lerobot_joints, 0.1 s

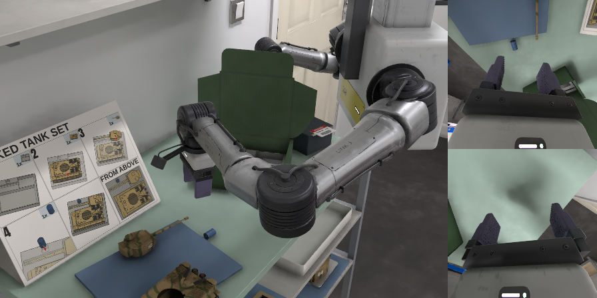R joints -33 52 33 137 57 -90 21, 304 -450 107, 33 0 -94, 0 -100 0, 94. L joints 76 42 -80 111 80 -92 88, 488 170 155, 2 -3 -100, 36 -93 3, 61. Torso joints 371. Base. Camera 481 1198 832, -5 -87 -49, -100 5 1
{"right_j1.pos": -32.7, "right_j2.pos": 52.3, "right_j3.pos": 32.6, "right_j4.pos": 137.0, "right_j5.pos": 56.7, "right_j6.pos": -90.2, "right_j7.pos": 20.6, "right_grip.pos": 100, "left_j1.pos": 75.5, "left_j2.pos": 42.1, "left_j3.pos": -79.7, "left_j4.pos": 110.8, "left_j5.pos": 79.6, "left_j6.pos": -92.2, "left_j7.pos": 88.3, "left_grip.pos": 65, "t1.pos": 370.7, "forward.pos": 0.0, "left.pos": 0.0, "turn_left.pos": 0.0}

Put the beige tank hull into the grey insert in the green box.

{"right_j1.pos": -32.7, "right_j2.pos": 52.4, "right_j3.pos": 32.7, "right_j4.pos": 137.1, "right_j5.pos": 56.7, "right_j6.pos": -90.4, "right_j7.pos": 20.7, "right_grip.pos": 100, "left_j1.pos": 75.2, "left_j2.pos": 49.5, "left_j3.pos": -79.6, "left_j4.pos": 108.5, "left_j5.pos": 80.0, "left_j6.pos": -89.4, "left_j7.pos": 85.5, "left_grip.pos": 45, "t1.pos": 369.7, "forward.pos": 0.0, "left.pos": 0.0, "turn_left.pos": 0.0}
